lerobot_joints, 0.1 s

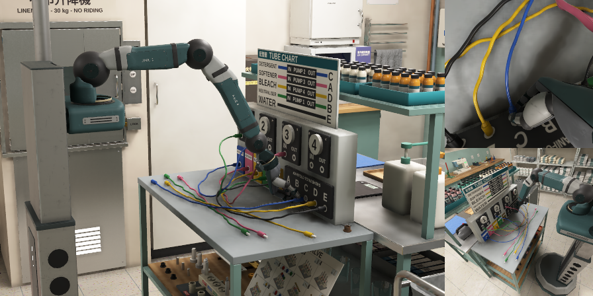R joints 15 76 76 -5 -133, 695 -208 55, 63 -63 -46, 2 60 -80, 2, tips 15 35 124, 16 59 126, 7 45 62. Torso joints 880. Camera -392 -2022 707, 40 89 -22, 91 -41 0
{"j1.pos": 15.1, "j2.pos": 76.5, "j3.pos": 76.3, "j4.pos": -4.7, "j5.pos": -132.5, "grip.pos": 2, "thumb_x.pos": 15.1, "thumb_y.pos": 34.8, "thumb_z.pos": 124.3, "index_x.pos": 15.5, "index_y.pos": 59.0, "index_z.pos": 126.1, "middle_x.pos": 6.6, "middle_y.pos": 44.7, "middle_z.pos": 62.4, "t1.pos": 879.5}

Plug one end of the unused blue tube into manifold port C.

{"j1.pos": 15.2, "j2.pos": 76.6, "j3.pos": 76.0, "j4.pos": -4.6, "j5.pos": -132.6, "grip.pos": 0, "thumb_x.pos": 16.0, "thumb_y.pos": 47.7, "thumb_z.pos": 120.1, "index_x.pos": 18.2, "index_y.pos": 43.3, "index_z.pos": 120.4, "middle_x.pos": 6.6, "middle_y.pos": 44.8, "middle_z.pos": 62.4, "t1.pos": 879.5}
